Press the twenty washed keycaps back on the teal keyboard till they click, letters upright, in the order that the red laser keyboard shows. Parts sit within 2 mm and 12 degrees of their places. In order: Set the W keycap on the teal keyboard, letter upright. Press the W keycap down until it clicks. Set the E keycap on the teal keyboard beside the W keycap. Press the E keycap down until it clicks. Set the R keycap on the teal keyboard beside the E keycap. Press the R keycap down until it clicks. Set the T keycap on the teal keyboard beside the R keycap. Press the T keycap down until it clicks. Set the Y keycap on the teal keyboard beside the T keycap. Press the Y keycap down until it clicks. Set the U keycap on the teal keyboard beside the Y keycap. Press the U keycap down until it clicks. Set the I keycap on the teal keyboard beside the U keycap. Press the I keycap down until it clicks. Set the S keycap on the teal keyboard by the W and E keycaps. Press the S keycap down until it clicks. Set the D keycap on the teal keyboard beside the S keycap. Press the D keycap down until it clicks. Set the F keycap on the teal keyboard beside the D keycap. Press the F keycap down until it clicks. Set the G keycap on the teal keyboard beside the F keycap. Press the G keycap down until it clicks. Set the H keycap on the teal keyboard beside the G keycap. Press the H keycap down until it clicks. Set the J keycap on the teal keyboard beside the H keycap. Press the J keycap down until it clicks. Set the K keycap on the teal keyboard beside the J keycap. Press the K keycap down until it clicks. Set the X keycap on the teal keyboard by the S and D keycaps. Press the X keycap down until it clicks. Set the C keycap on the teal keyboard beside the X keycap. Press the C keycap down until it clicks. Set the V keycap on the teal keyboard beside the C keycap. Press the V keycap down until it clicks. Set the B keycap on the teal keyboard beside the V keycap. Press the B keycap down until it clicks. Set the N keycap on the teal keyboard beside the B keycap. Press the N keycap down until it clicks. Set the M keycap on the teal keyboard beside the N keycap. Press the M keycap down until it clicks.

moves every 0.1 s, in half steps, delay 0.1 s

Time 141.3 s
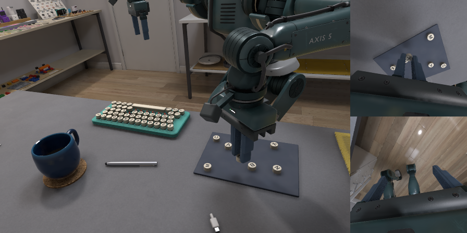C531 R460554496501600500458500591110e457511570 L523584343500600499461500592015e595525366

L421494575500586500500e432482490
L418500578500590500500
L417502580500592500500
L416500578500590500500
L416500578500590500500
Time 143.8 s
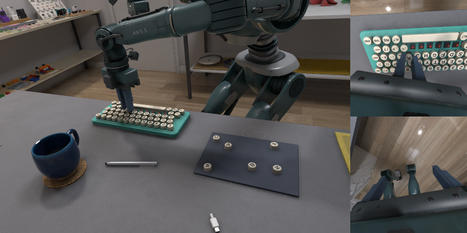C531 R460554496501600500458500591110e457511570 L453588408501600499579499438015e523521385

L502508501
hold
L500502500
hold
L500500500500500500510
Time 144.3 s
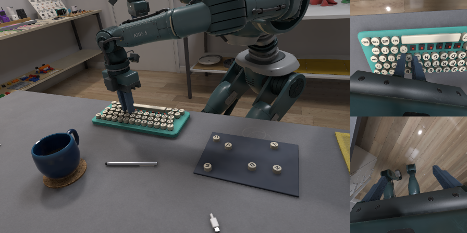C531 R460554496501600500458500591110e457511570 L453590409501600499579499438015e523522385

L500500500500500500506
hold
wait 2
L500496500
L500494500
hold
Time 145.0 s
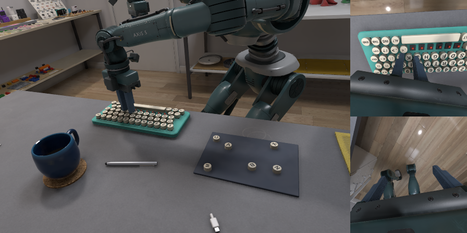C531 R460554496501600500458500591110e457511570 L453589409501600499579499438021e523522385

hold
hold
L500500500500500500478
hold
hold
hold
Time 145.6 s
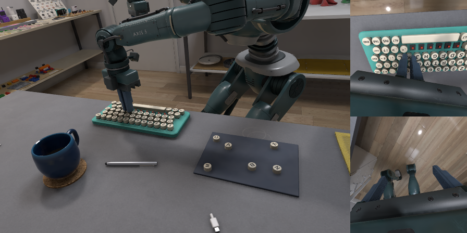C531 R460554496501600500458500591110e457511570 L453589409501600499579499438004e523522385

hold
hold
L500504500
L500510500
L502518501
L502528501
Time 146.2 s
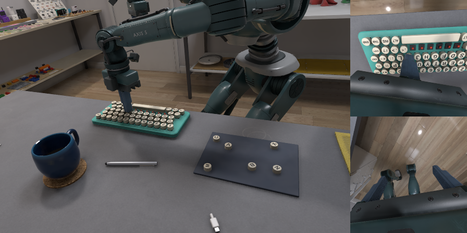C531 R460554496501600500458500591110e457511570 L453589409501600499579499438000e523522385

L502532501
L502532501
L502520501
L502502501
L502492501
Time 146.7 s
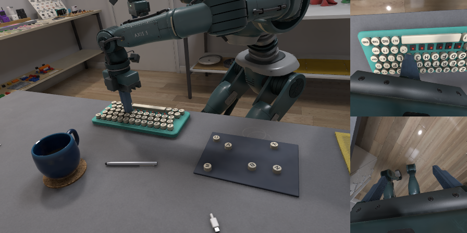C531 R460554496500600500458500591110e457511570 L453590409500600499579499438000e523522385

L502490501
hold
hold
L498500499
L503496497500500500523
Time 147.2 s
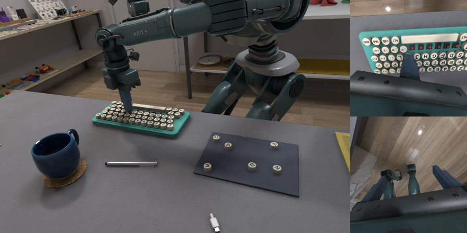C531 R460554496501600500458500591110e457511570 L453588409501600499579499438000e523522385

L510492495
L525488487500498500500
L545486477500496500500
L569486463500494500500e564484453
L589490453500492500500e585484446
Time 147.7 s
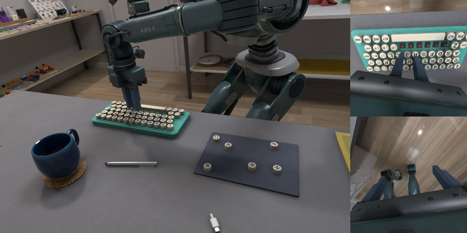C531 R460554496501600500458500591110e457511570 L460586405500600499580499440023e528521381

L606494446500490500500e603492443
L616496441500490500500e619500446
L621496438500490500500e631502454
L625500438501490498500e638508465
L625500438501490498500
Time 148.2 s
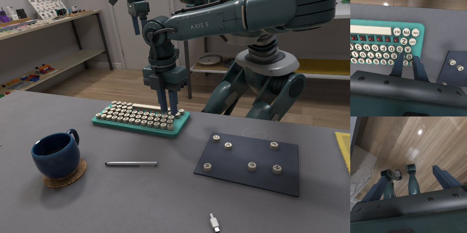C531 R460554496501600500458500591110e457511570 L490584390499600499585500447023e556519366

L624500435501490498500
L624502435501490498500
L624504435501490498500
L619506438501490498500
L612510442499490497500
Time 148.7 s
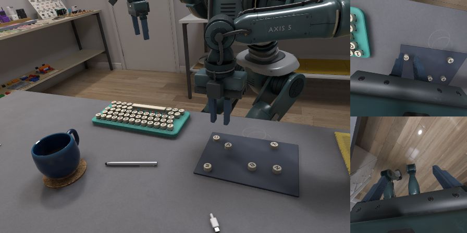C531 R460554496501600500458500591110e457511570 L522585373500600500589500455023e594525365

L601514449499492497500
L586518456500492500500
L566518465500494500500e558526536
L547516473498496499500e536520524
L531512483
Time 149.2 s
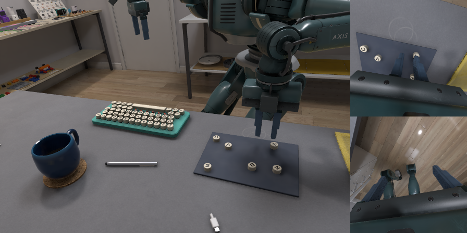C531 R460554496501600500458500591110e457511570 L545589361500600500592500461023e618533375

L518508491501498498500
L508504496
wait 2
L500500500
hold
L500504500
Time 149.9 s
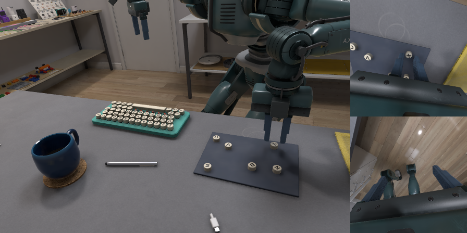C531 R460554496501600500458500591110e457511570 L549590360501600500593499462023e621534378

L502512501497500501500
L502518501
L502518501
L500512500
hold
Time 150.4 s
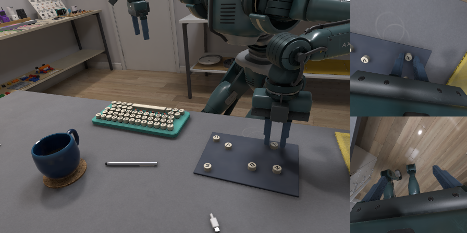C531 R460554496501600500458500591110e457511570 L549594360500600498593499462023e622534378

hold
L500500500
hold
L500500500500500500477
hold
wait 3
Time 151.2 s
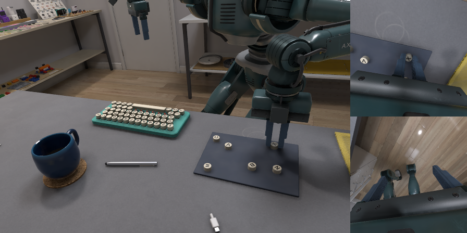C531 R460554496501600500458500591110e457511570 L549594360500600498593499462015e622534378

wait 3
L500484500
L497470501500498500500
L490464505500492500500
L479464512500482500500
L460468525500468500500
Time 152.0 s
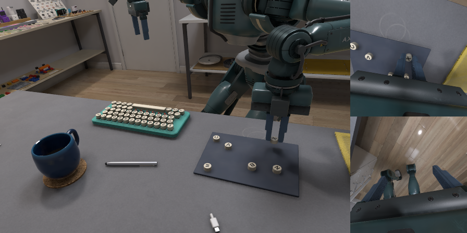C531 R460554496501600500458500591110e457511570 L548589360500600498594499465015e621534378

L444476536500454500500
L428484546500440500500
L418490553500430500500
L407494558502424501500
L405498559502422501500
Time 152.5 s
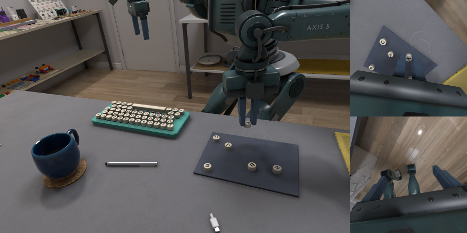C531 R460554496500600500458500591110e457511570 L532583370501600498600500509015e607529370

L405500559500420500500e393466474
L405500559500418500500e388464482
L405500559499418502500e387470493
L407504560501420503500e386478503
L410506557501424503500
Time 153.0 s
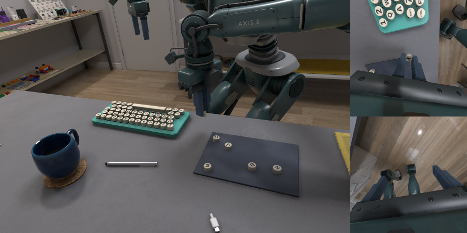C531 R460554496500600500458500591110e457511570 L507583386501600499568500573015e577521364

L418508551501430503500
L429510544499440502500
L441510538499450502500
L455508527501462503500
L469508519502472501500
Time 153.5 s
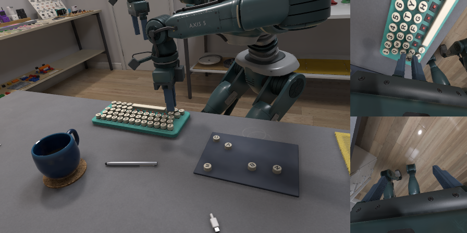C531 R460554496500600500458500591110e457511570 L486585399500600499516501599015e553518367

L482506511500484500500
L489504507500492500500
hold
hold
hold
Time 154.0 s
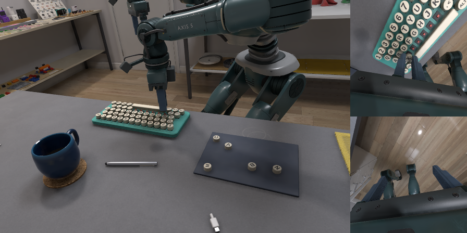C531 R460554496501600500458500591110e457511570 L481586402500600500502500600015e548519369

L500508500500498500500
L500516500
L500518500
L500512500e497498501
hold
hold
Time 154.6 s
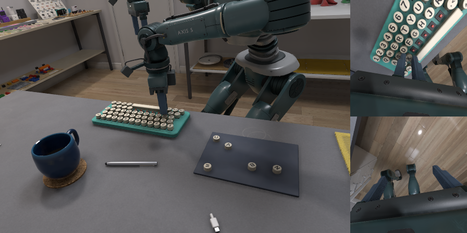C531 R460554496501600500458500591110e457511570 L481589402500600500501500600015e547520369

L500502500
L500502500500502500500
hold
L500502500
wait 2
L500502500500500500510
L500502500500500500507
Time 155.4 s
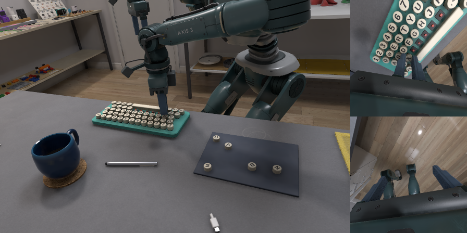C531 R460554496501600500458500591110e457511570 L481590402500600500502500600015e547520369

hold
hold
L501500498
L501496498
L500494500
hold
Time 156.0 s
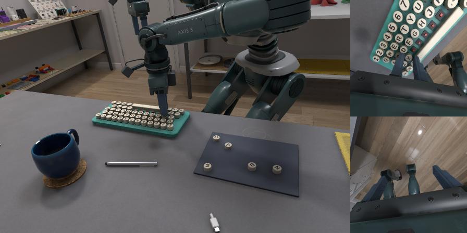C531 R460554496501600500458500591110e457511570 L482589402500600500502500600022e547519369

hold
hold
L500500500500500500478
hold
hold
hold
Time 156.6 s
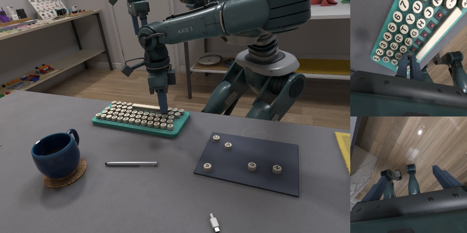C531 R460554496501600500458500591110e457511570 L481589402500600500502500600004e547519369

hold
hold
L501504498
L501510498
L500518500
L500526500
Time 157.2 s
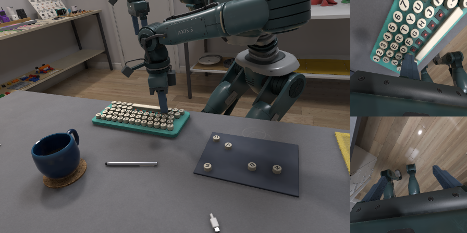C531 R460554496501600500458500591110e457511570 L482589402499600500502500600000e547520369

L500532500
hold
L500520500
L500500500
L500490500
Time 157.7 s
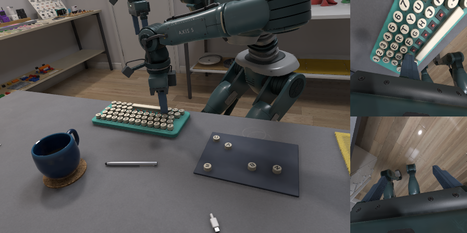C531 R460554496500600500458500591110e457511570 L482590402499600499502501600000e547520369

hold
hold
L500498500
hold
L503496499500502500523
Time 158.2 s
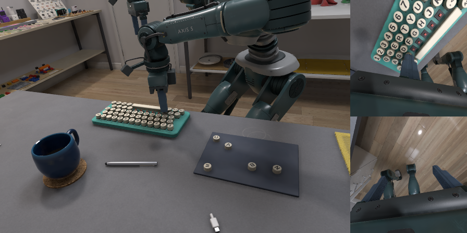C531 R460554496501600500458500591110e457511570 L482588402500600500502500600000e548520369

L506494496500504500500
L515490486500508500500
L527490475500514500500
L542492461500522500500
L555494448500530500500e571498481
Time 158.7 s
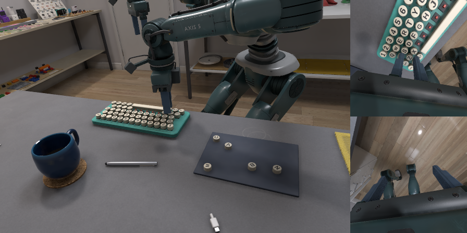C531 R460554496501600500458500591110e457511570 L486586398500600500510500599023e552519368

L566496439500534500500
L572498435500538500500
L574504434501538498500
L569506436500538500500
L560512444498534499500
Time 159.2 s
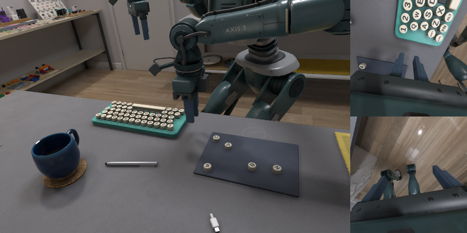C531 R460554496501600500458500591110e457511570 L504586382500600500541500591023e574521364

L551514453498528499500
L541516463501522498500
L530514472501516498500
L519510481500510500500
L509506490500506500500
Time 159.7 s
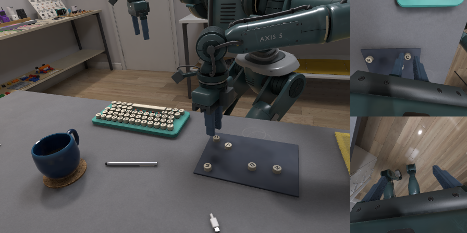C531 R460554496501600500458500591110e457511570 L515589371500600500560500580023e589525364

L506504496
hold
hold
hold
L497508501498500499500
L497516501
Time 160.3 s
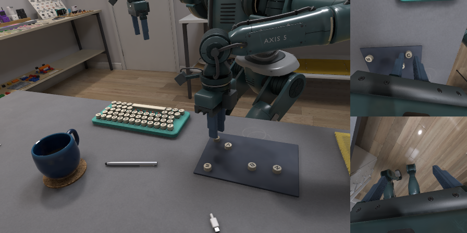C531 R460554496501600500458500591110e457511570 L516590370500600500561500579023e590526365

L500520500
L503516499
L500508500
hold
hold
